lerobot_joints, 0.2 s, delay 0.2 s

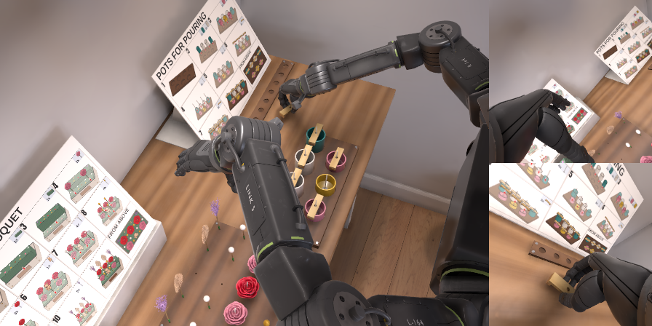R joints 69 61 -92 86 43 -52 72, 583 -399 848, 0 -1 -100, 90 -44 0, 14, tips 12 25 104, 20 51 105, 5 51 105, -8 34 53, -17 33 47. L joints 140 36 -120 101 100 -62 52, 542 117 1212, 0 0 -100, -99 17 0, 81, tips 13 10 103, 18 -89 104, 3 -90 105, -11 -90 102, -24 -88 86. Torso joints 736. Base. Camera 239 580 1993, 27 -53 -81, -91 -41 -4
{"right_j1.pos": 69.2, "right_j2.pos": 60.9, "right_j3.pos": -91.9, "right_j4.pos": 86.3, "right_j5.pos": 42.6, "right_j6.pos": -51.9, "right_j7.pos": 72.4, "right_grip.pos": 17, "right_thumb_x.pos": 12.5, "right_thumb_y.pos": 24.7, "right_thumb_z.pos": 104.3, "right_index_x.pos": 20.0, "right_index_y.pos": 50.7, "right_index_z.pos": 105.0, "right_middle_x.pos": 5.5, "right_middle_y.pos": 51.3, "right_middle_z.pos": 105.0, "right_ring_x.pos": -8.4, "right_ring_y.pos": 33.9, "right_ring_z.pos": 52.6, "right_little_x.pos": -17.4, "right_little_y.pos": 33.3, "right_little_z.pos": 47.0, "left_j1.pos": 139.5, "left_j2.pos": 35.6, "left_j3.pos": -119.7, "left_j4.pos": 100.8, "left_j5.pos": 99.9, "left_j6.pos": -61.5, "left_j7.pos": 51.8, "left_grip.pos": 100, "left_thumb_x.pos": 12.7, "left_thumb_y.pos": 10.3, "left_thumb_z.pos": 103.3, "left_index_x.pos": 17.7, "left_index_y.pos": -89.1, "left_index_z.pos": 104.2, "left_middle_x.pos": 3.3, "left_middle_y.pos": -89.6, "left_middle_z.pos": 105.2, "left_ring_x.pos": -10.5, "left_ring_y.pos": -90.1, "left_ring_z.pos": 102.1, "left_little_x.pos": -23.7, "left_little_y.pos": -87.9, "left_little_z.pos": 85.7, "t1.pos": 736.5, "forward.pos": 0.0, "left.pos": 0.0, "turn_left.pos": 0.0}

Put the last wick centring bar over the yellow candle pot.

{"right_j1.pos": 73.8, "right_j2.pos": 69.2, "right_j3.pos": -88.8, "right_j4.pos": 109.2, "right_j5.pos": 43.7, "right_j6.pos": -63.4, "right_j7.pos": 72.0, "right_grip.pos": 0, "right_thumb_x.pos": 13.5, "right_thumb_y.pos": 31.6, "right_thumb_z.pos": 102.3, "right_index_x.pos": 19.1, "right_index_y.pos": 46.7, "right_index_z.pos": 104.0, "right_middle_x.pos": 5.5, "right_middle_y.pos": 48.3, "right_middle_z.pos": 104.1, "right_ring_x.pos": -8.3, "right_ring_y.pos": 33.8, "right_ring_z.pos": 50.0, "right_little_x.pos": -17.4, "right_little_y.pos": 33.3, "right_little_z.pos": 45.0, "left_j1.pos": 139.5, "left_j2.pos": 35.6, "left_j3.pos": -119.7, "left_j4.pos": 100.8, "left_j5.pos": 99.9, "left_j6.pos": -61.5, "left_j7.pos": 51.7, "left_grip.pos": 100, "left_thumb_x.pos": 12.7, "left_thumb_y.pos": 10.3, "left_thumb_z.pos": 103.3, "left_index_x.pos": 17.7, "left_index_y.pos": -89.1, "left_index_z.pos": 104.2, "left_middle_x.pos": 3.3, "left_middle_y.pos": -89.6, "left_middle_z.pos": 105.2, "left_ring_x.pos": -10.5, "left_ring_y.pos": -90.1, "left_ring_z.pos": 102.1, "left_little_x.pos": -23.7, "left_little_y.pos": -87.9, "left_little_z.pos": 85.7, "t1.pos": 736.4, "forward.pos": 0.1, "left.pos": 0.1, "turn_left.pos": 0.0}
